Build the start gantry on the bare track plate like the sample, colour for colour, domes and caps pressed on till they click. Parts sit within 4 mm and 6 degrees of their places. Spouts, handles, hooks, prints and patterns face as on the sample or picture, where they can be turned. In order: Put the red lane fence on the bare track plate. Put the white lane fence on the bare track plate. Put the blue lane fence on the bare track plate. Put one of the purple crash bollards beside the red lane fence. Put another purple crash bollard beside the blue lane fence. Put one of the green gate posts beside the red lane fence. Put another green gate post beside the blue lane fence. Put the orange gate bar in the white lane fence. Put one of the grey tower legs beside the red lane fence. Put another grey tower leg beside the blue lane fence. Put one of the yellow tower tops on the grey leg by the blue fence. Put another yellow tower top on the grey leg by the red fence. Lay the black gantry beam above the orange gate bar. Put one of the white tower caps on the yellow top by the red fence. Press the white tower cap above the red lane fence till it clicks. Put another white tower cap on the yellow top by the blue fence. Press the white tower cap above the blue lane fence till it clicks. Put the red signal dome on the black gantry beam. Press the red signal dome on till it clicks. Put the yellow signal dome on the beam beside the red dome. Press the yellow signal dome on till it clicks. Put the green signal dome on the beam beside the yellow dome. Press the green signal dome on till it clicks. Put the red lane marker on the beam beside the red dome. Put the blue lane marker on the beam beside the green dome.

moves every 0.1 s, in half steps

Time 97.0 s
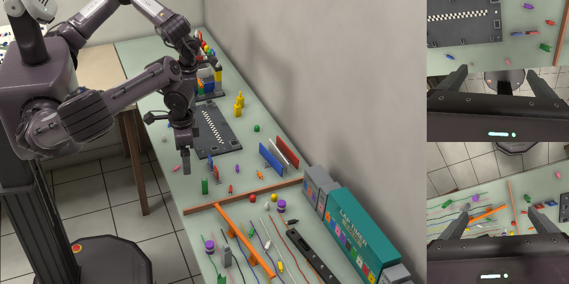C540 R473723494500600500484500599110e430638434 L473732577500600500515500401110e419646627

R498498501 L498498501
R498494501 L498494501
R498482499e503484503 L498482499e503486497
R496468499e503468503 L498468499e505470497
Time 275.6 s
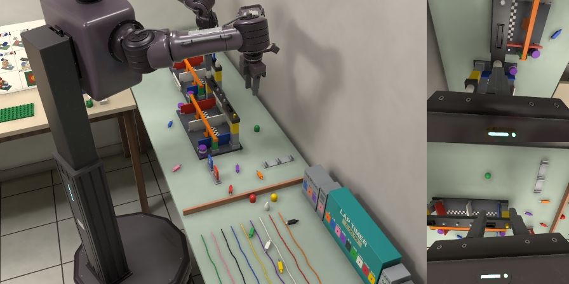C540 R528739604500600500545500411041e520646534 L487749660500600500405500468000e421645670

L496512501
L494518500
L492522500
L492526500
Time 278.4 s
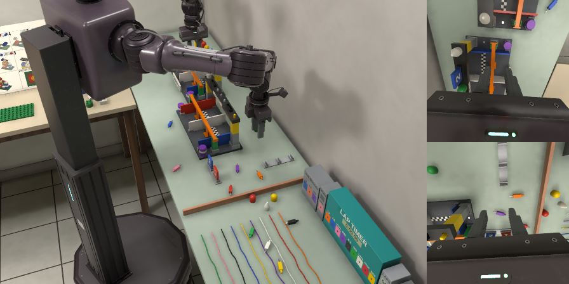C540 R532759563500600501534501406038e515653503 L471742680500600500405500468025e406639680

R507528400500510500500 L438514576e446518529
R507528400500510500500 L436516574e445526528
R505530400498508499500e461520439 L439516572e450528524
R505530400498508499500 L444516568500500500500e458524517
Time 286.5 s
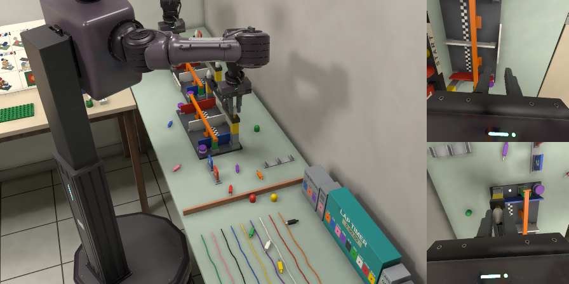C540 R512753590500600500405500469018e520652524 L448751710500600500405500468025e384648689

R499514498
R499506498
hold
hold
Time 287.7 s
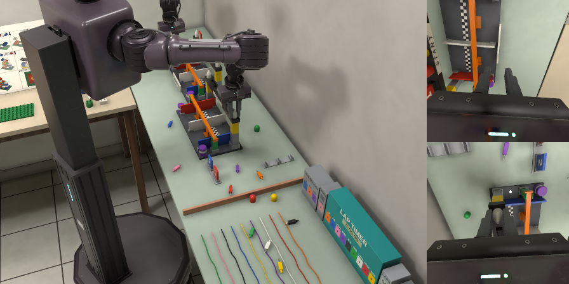C540 R512757590500600500405500469018e520654525 L448751710500600500405500468025e384648689

hold
R499506498500500500510
R499500498500500500509
hold
R499498498
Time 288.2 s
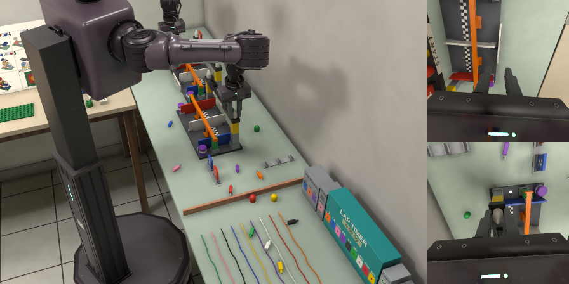C540 R512757590500600500405500469028e520654525 L448751710500600500405500468025e384648689

hold
R496492499
R498480499
R500466500
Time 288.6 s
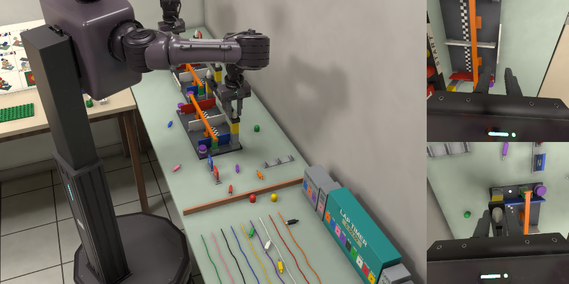C540 R512755590500600500405500469027e520654524 L448751710500600500405500468025e384648689

R501460498
R499462498
R499478498
R499494498
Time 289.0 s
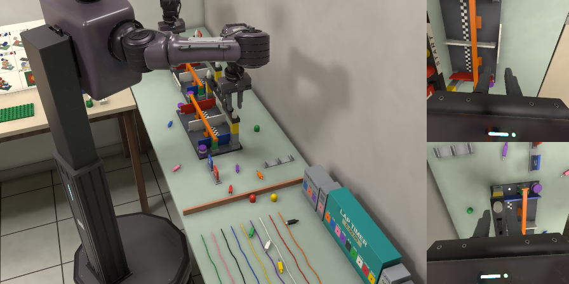C540 R512748590500600500405500469027e520651522 L448751710500600500405500468025e384648689

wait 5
R499500498
hold
hold
hold
R499498498502500501473
R501498498
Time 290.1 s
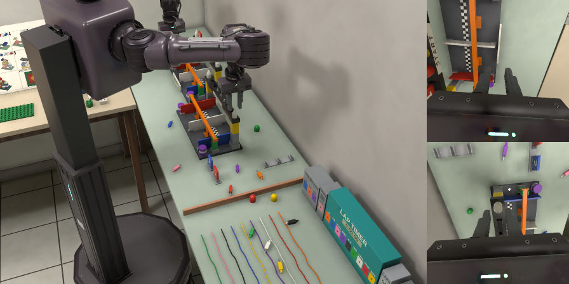C540 R512748590500600500405500469027e520651522 L448751710500600500405500468025e384648689

R501500498500500500500
R499502498
R499504498e500496506
R499504498e500498506
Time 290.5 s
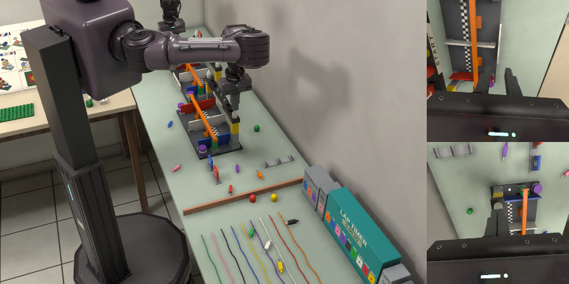C540 R512749590500600500405500469000e520651522 L448751710500600500405500468025e384649689

R497508497e501500511
R497514497e502504509
R497520495
R496524493
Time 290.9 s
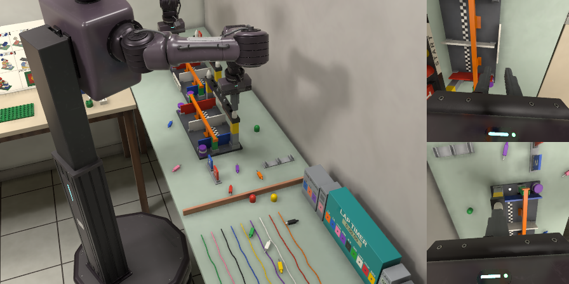C540 R512749590501600501405501469000e520650522 L447751709500600500405500468025e384648689

R498528493
R498532493
R498534491 L502500499
R499536489
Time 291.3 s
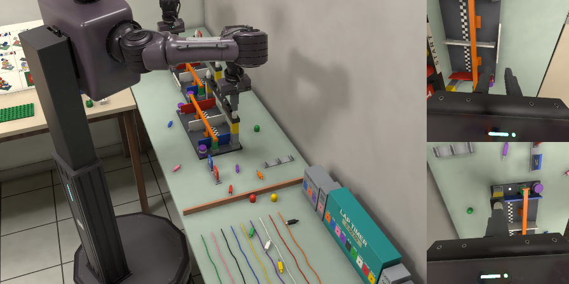C540 R512749590501600501405501469000e520651523 L447751710500600500405500468025e385649689

R498536491
hold
hold
R498528493
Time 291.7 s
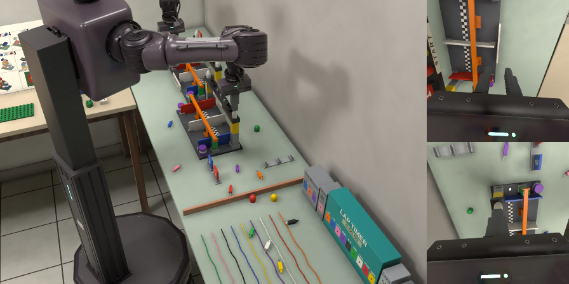C540 R512749590501600501405501469000e520651523 L447751710500600500405500468025e385649689

R498518493
R498508493
R497498495
R497496497
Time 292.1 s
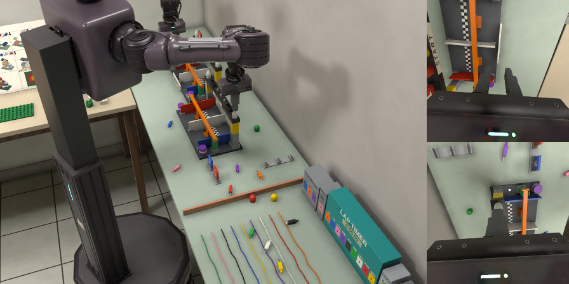C540 R512749590500600500405500469000e520651522 L448752710500600500405500468025e384649689

hold
hold
hold
R499494498500500500540
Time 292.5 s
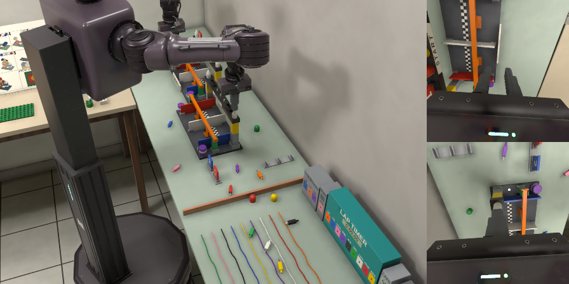C540 R512749590500600500405500469000e520651522 L448751710500600500405500468025e384648689

R501488498500500500540
R500480500500500500540
R499474496500500500540
R501486475500500500540
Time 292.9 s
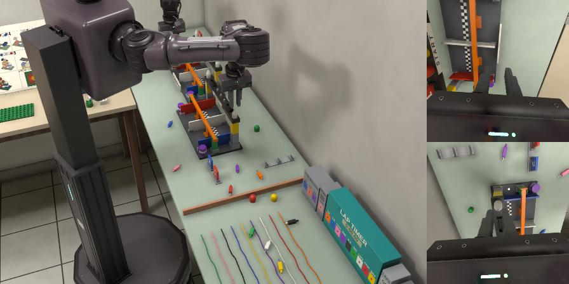C540 R512744589500600500405500469023e520649521 L448751710500600500405500468025e384648689

R505504452500500500527
R510522432
R515534423e485512440
R515540415500498500500e479514432
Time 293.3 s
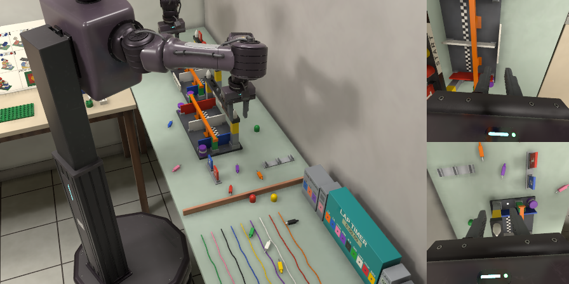C540 R515750574500600500405500469043e517651508 L448751710500600500405500468025e384648689

R516540411e474518429
R514542411e468520429
R514542411e464516434
R514542412e461518437
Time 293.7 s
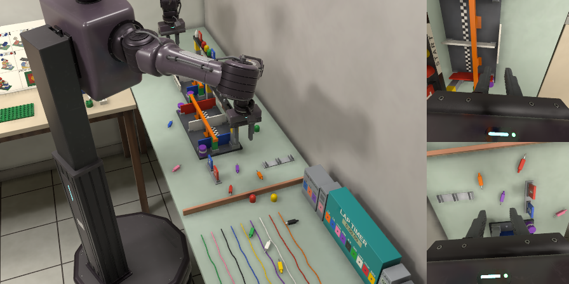C540 R519760554500600500405500469043e509655491 L448751710500600500405500468025e384648689

R516540413
R514544411500498500500
R514544412
R514546419
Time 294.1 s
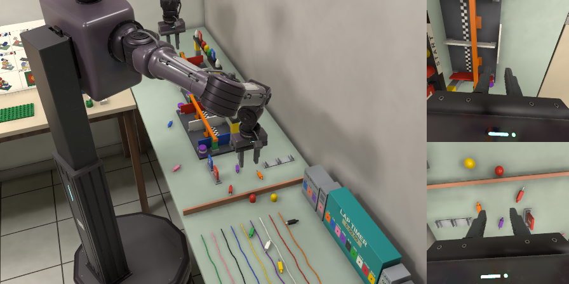C540 R523770535500600500405500468043e500658479 L448751710500600500405500468025e384648689

R512548427
R509548438
R507544452
R505542466
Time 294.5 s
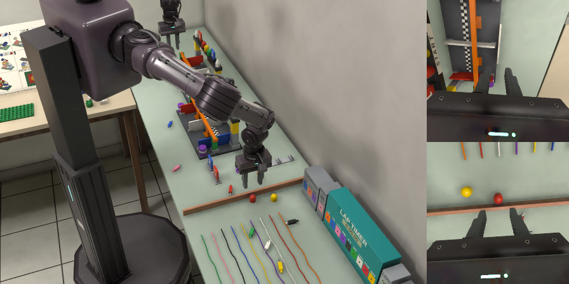C540 R525781522500600500405500468043e497659476 L448751710500600500405500468025e384648689

R502538478
R499532489
R499522498
R498510499
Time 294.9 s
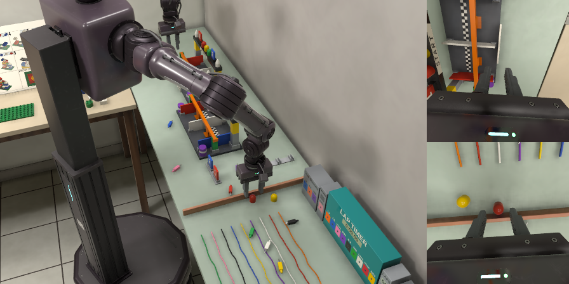C540 R526787520500600500405500468043e500660479 L448751710500600500405500468025e384648689

hold
hold
R498498501
hold
R498504501
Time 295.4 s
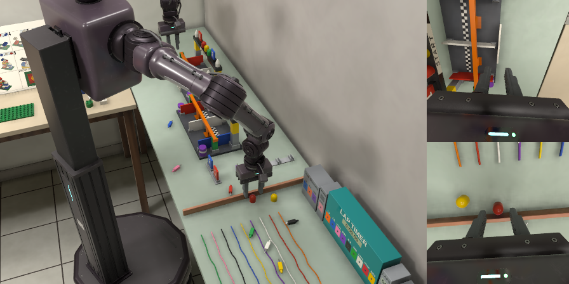C540 R525787520500600500405500468043e500660479 L448751710500600500405500468025e384648689

R498514501
R498522501500498500500
R498526501e512516518
R498524501e507518512
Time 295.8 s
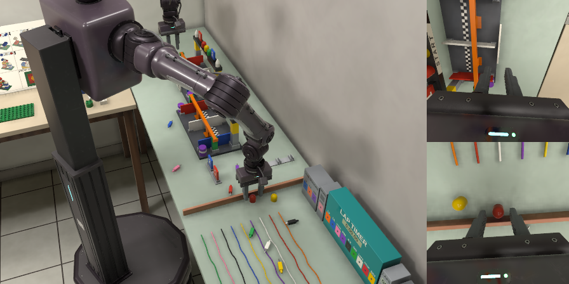C540 R526792520500600500406500467043e502662482 L448751710500600500405500468025e384649689

R496520499e509514513
R498512499
hold
hold
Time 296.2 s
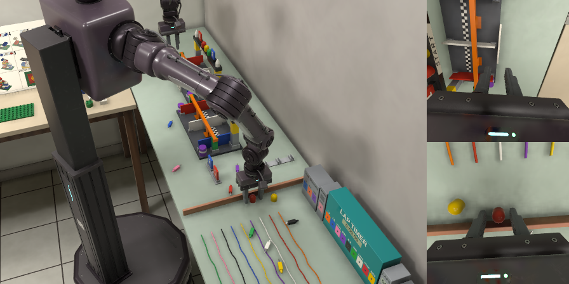C540 R525795520500600500406500467043e503664484 L448751710500600500405500468025e384648689

hold
hold
hold
R498498501
hold
hold
hold
R498498499500500500468
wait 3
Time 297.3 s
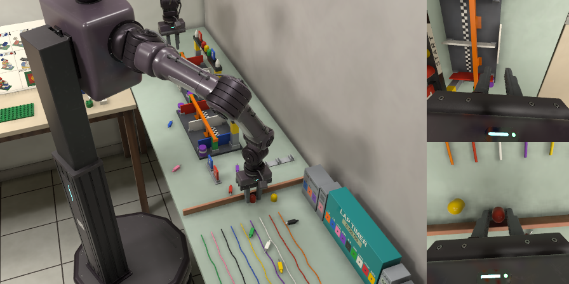C540 R525795520500600500406500467023e503663484 L448751710500600500405500468025e384648689

hold
hold
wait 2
R498484501
R498466501
